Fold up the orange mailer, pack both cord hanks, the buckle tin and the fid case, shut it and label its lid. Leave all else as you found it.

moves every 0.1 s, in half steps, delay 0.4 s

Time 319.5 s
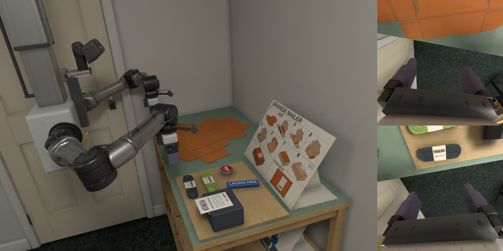C524 R470633487500600500526500403094e423599422 L443631590500600500526500403094e408595663

hold
R500498500 L500498500
R500494500e500494500 L500494500e500494500
R500486500e500486500 L500486500e500486500
R500480500e500478500 L500480500e500480500
R500476500e500474500 L500476500e500474500
R500468500e500468500 L500470500e500468500
R500462500e500464500 L500462500e500462500
R500456500e500460500 L500456500e500458500
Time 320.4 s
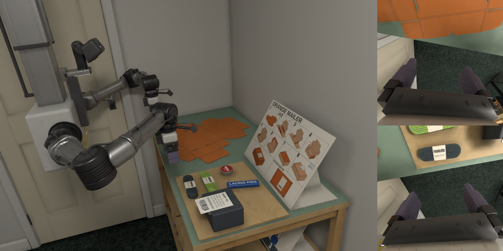C524 R470631487500600500526500403094e423596422 L443629590500600500526500403094e408592663

R500452500e500456500 L500452500e500456500
R500450500e501454502 L500450500e500454500
R500454500e500456500 L500454500e500456500
R500456500e500456500 L500456500e500456500
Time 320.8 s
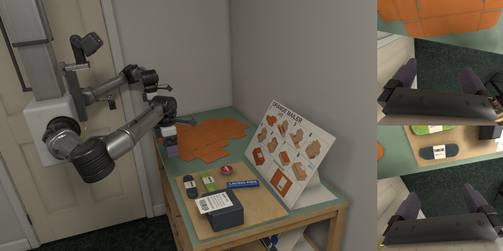C524 R470623487500600500526500403094e423588422 L443621590500600500526500403094e408584663

R500456500e500456500 L500456500e500456500
R500458500e500458500 L500458500e500458500
R500458500e500458500 L500458500e500458500
R500458500e500458500 L500458500e500458500
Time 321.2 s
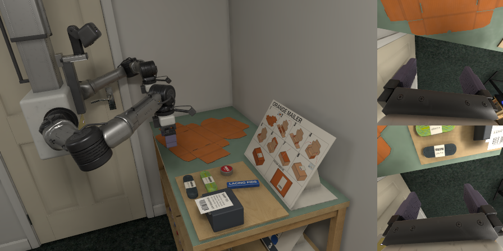C524 R470613487500600500526500403094e423578422 L443611590500600500526500403094e408574663

R500458500e500458500 L500456500e500458500
R500460500e500458500 L500460500e500458500
R500458500e500458500 L500460500e500458500
R500456500e500458500 L500456500e500458500
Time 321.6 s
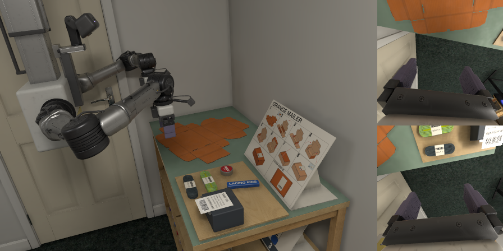C524 R470603487500600500526500403094e423569422 L443601590500600500526500403094e408565663

R500458500e500458500 L501456502e500458500
R500458500e500458500 L502458499e500458500
R500458500e500458500 L500460500e500458500
R500460500e500458500 L500460500e500458500
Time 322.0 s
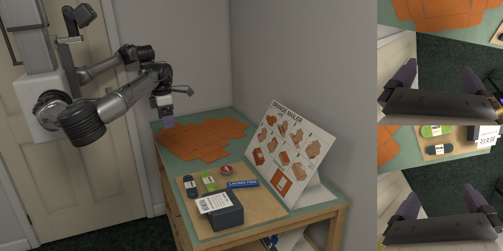C524 R470594487500600500526500403094e423559422 L443592590500600500526500403094e408555663

R500458500e500458500 L500458500e500458500
R500458500e500458500 L500458500e500458500
R500458500e500458500 L500456500e500458500
R500460500e500458500 L500458500e500458500
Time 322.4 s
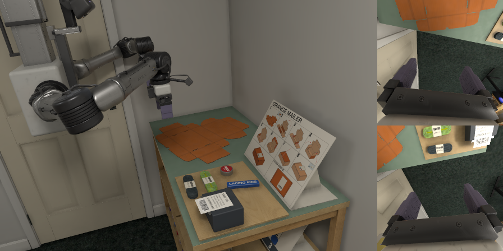C524 R470584487500600500526500403094e423550422 L443582590500600500526500403094e408546663

R500458500e500458500 L500458500e500458500
R500458500e500458500 L500460500e500458500
R500458500e500458500 L500458500e500458500
R500458500e500458500 L500458500e500458500
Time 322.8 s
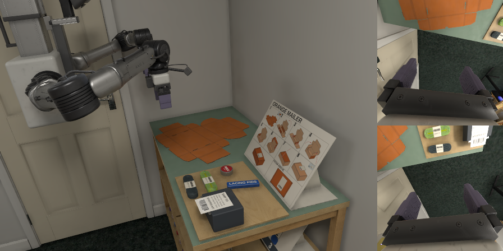C524 R470575487500600500526500403094e423541422 L443573590500600500526500403094e408537663

R500458500e500458500 L500458500e500458500
R500458500e500458500 L500458500e500458500
R500458500e500458500 L500460500e500460500
R500460500e500460500 L500460500e500460500
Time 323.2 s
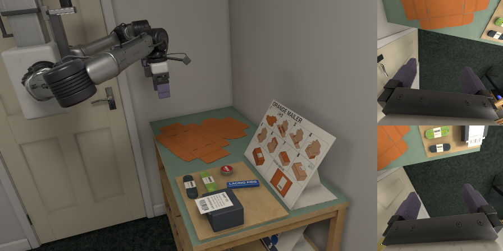C524 R470566487500600500526500403094e423531422 L443563590500600500526500403094e408527663

R500462500e500462500 L500462500e500462500
R500464500e500462500 L500462500e500462500
R500462500e500462500 L500462500e500462500
R500462500e500462500 L500462500e500462500
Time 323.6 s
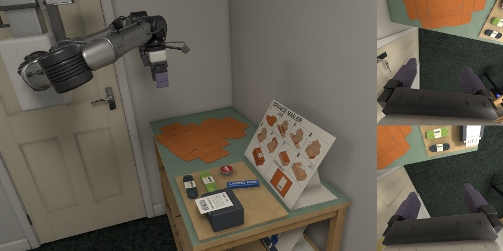C524 R470556487500600500526500403094e423522422 L443554590500600500526500403094e408518663

R500462500e500462500 L500462500e500462500
R500462500e500462500 L500462500e500462500
R500462500e500462500 L500462500e500462500
R500462500e500462500 L500462500e500462500
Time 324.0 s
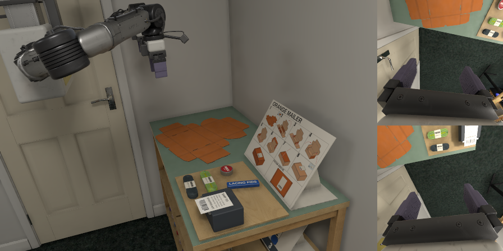C524 R470548487500600500526500403094e423514422 L443546590500600500526500403094e408510663

R500466500e500464500 L500466500e500464500
R500474500e499466498 L500474500e501468502
R500480500e499472498 L500480500e501474502
R500486500e500482500 L500486500e500484500
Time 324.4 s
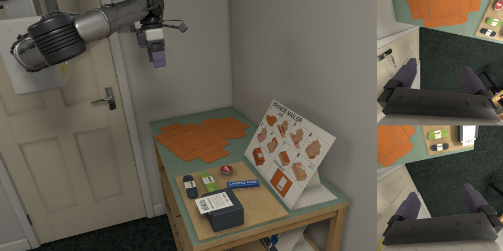C524 R470539487500600500526500403094e423505422 L443537590500600500526500403094e408501663

R500492500
R500496500 L500496500
hold
L500498500
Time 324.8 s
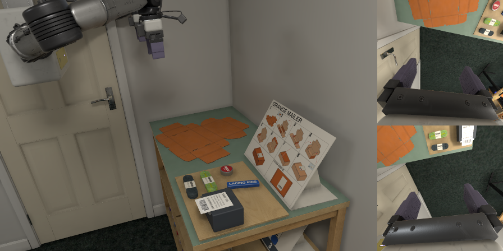C524 R470534487500600500526500403094e423499422 L444532590500600500526500403094e408496663

hold
hold
B503500500
B512500499
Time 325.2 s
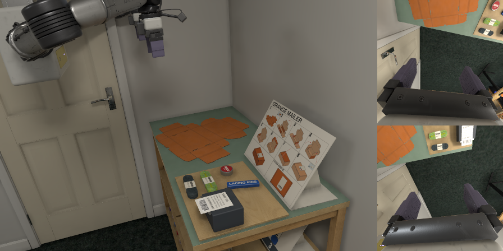C524 R470533487500600500526500403094e423499422 L444531590500600500526500403094e408496663

B526500499
B539500499
B549500498
B556500497
B560500498
B562500498
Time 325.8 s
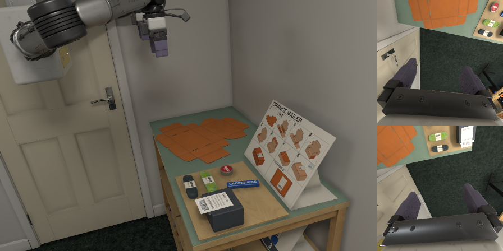C524 R477534489500600500525500403094e432499424 L451531592500600500525500403094e418496665

B560500498
B554501497
B545501498
B535500499
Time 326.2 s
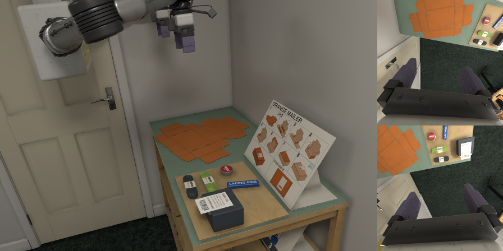C524 R501533494500600500525500403094e456499430 L475531597500600500525500403094e444496671

B522500499
B509500499
hold
hold
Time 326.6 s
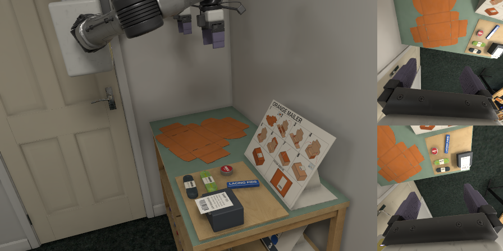C524 R523533499500600500524500403094e476499435 L498531603500600500524500403094e465496676

hold
hold
hold
hold
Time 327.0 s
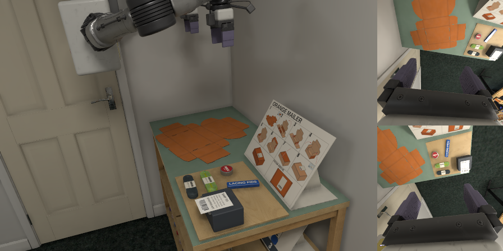C524 R527533500500600500524500403094e478499435 L502531603500600500524500403094e467496677

L499502498
L500504496499502498500
L503508492497506499500e506516498
L504512488496508500500e509524495
L503516484495510498500e509528495
L504518481494510496500e511536494
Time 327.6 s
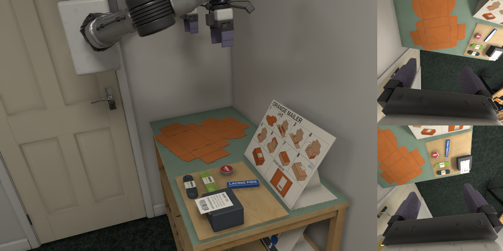C524 R527533500500600500524500403094e478499435 L502532603500600500524500403094e467496676

L505522479494512496500e512540491
L503524475494514496500e513548489
L503526473492516495500e512552487
Re500500500 L506528470489516493500e510558488
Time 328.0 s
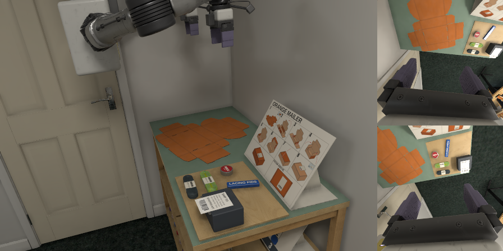C524 R527533500500600500524500403094e478499435 L502535600502600497517496402094e469502675

L505530468488516492500e509566484
L504530466486516492500e506570483
L504530466485516493500e503576480
L504532464484514491500e500584477
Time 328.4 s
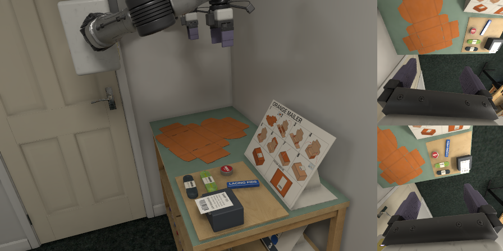C524 R527533500500600500524500403094e478499435 L503540595505599490506490401094e472514673

L505532464483512489500e495584476
L506532466482512487500e489588476
L506530470481510488500e483592472
L505530473481508488500e476596471
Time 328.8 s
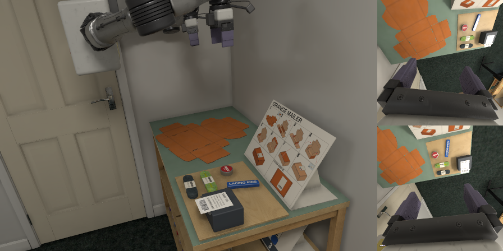C524 R527533500500600500524500403094e478499435 L505547587509597479493479402094e473531668

L507532478481504488500e468596467
L508534482481500488500e461596465
L508536488481498488500e454594464
L509538496483494489500e446594460
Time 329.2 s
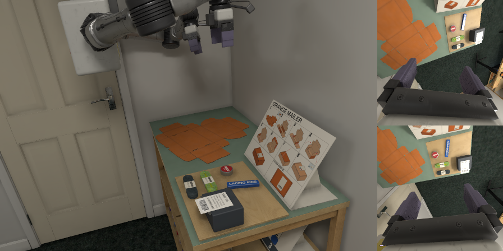C524 R527533500500600500524500403094e478499435 L506553580515592464483467407094e469551662

L508542503486490490500e439590457
L506546511486488492500e432586457
L505552519489486493500e428580457
L502558529492482495500e420576453
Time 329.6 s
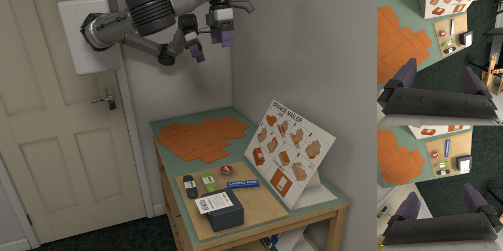C524 R527533500500600500524500403094e478499435 L508561577523584451479455413094e459572654

L498564535495478498500e416568453
L490572542498478501500e411562452
L484576547501478502500e407554452
L475582552504476505500e405546453
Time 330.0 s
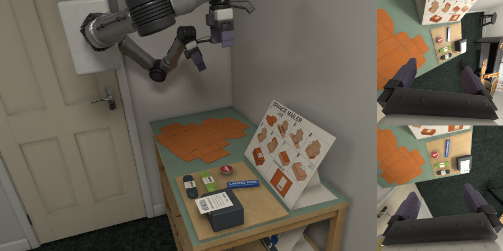C524 R527533500500600500524500403094e478499435 L509572580532578446485448416094e443590644

L466588556507476508500e405538453
L456590559511476511500e405530453
L446588561511478513500e406522454
L437588560512480515500e408516456
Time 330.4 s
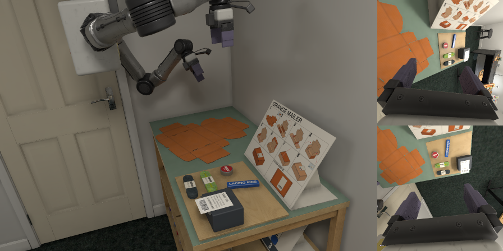C524 R527533500500600500524500403094e478499435 L506588590540578451500447415094e423602633

L428588559513480518500e411510457
L421582558516482520500e415502457
L416576555516484520500e419496460
L412572550514486520500e424494463
